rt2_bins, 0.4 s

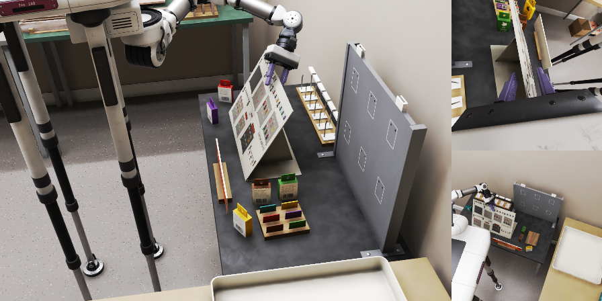R 645 -61 963, -47 -53 -70, -86 11 49, 40. Base. Camera 173 -1351 1769, 17 76 -62, 97 -26 -5

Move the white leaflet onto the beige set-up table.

0 128 128 128 128 128 128 255 128 128 128
